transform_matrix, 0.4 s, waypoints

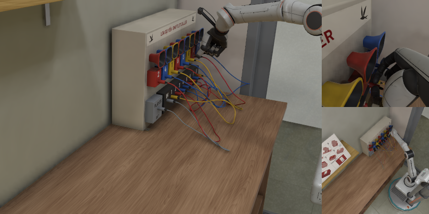R 791 -372 191, 48 12 -87, 11 -99 -8, 0, tips 23 52 154, 29 80 158, 9 64 89, -14 61 79, -31 59 72. Base. Camera 165 1379 684, 39 -84 -37, -90 -43 4
matrix: 0.871 0.106 0.480 0.791 0.056 -0.992 0.117 -0.372 0.489 -0.075 -0.869 0.191; gripper: 0.000; thumb: 0.023 0.052 0.154; index: 0.029 0.080 0.158; middle: 0.009 0.064 0.089; ring: -0.014 0.061 0.079; little: -0.031 0.059 0.072
base: 0.000 0.000 0.000

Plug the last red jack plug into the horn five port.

matrix: 0.869 0.111 0.482 0.803 0.061 -0.991 0.119 -0.369 0.490 -0.074 -0.868 0.192; thumb: 0.029 0.075 0.141; index: 0.030 0.057 0.143; ring: -0.015 0.061 0.079; little: -0.030 0.059 0.073
